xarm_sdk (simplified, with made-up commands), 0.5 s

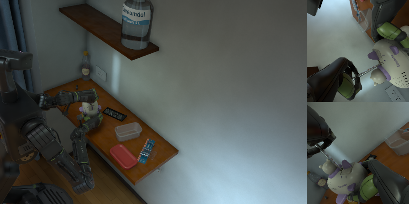R 463 19 81, 44 88 -19, 89 -45 -1, 73, tips 15 3 125, 20 93 125, 3 90 125, -12 85 121, -28 104 102. L 483 32 227, 79 57 -21, -57 82 10, 0, tips 17 -40 105, 19 -56 107, 7 -45 62, -11 -43 56, -22 -42 51. Base. Camera -292 -1062 1271, 61 49 -62, 71 -70 14
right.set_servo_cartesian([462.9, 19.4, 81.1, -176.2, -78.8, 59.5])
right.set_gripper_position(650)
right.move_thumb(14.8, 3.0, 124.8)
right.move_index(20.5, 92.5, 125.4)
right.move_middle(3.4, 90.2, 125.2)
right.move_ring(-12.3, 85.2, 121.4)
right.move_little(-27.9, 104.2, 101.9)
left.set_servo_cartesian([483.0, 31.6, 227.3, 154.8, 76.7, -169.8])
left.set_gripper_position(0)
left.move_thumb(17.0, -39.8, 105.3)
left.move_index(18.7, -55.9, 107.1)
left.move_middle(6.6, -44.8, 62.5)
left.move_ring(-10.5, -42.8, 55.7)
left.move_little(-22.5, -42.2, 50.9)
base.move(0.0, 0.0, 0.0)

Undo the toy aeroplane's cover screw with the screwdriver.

right.set_servo_cartesian([463.0, 19.1, 81.1, -177.5, -78.7, 60.9])
right.set_gripper_position(517)
right.move_thumb(17.2, 57.0, 111.8)
right.move_index(19.8, 55.6, 121.3)
right.move_middle(4.7, 70.8, 122.0)
right.move_ring(-12.3, 85.0, 121.4)
right.move_little(-28.1, 104.8, 101.3)
left.set_servo_cartesian([480.3, 33.9, 224.4, 153.5, 76.8, -163.9])
left.set_gripper_position(4)
left.move_thumb(22.5, -65.1, 87.3)
left.move_index(27.0, -27.6, 78.8)
left.move_ring(-10.6, -42.8, 55.3)
left.move_little(-22.0, -42.2, 51.1)
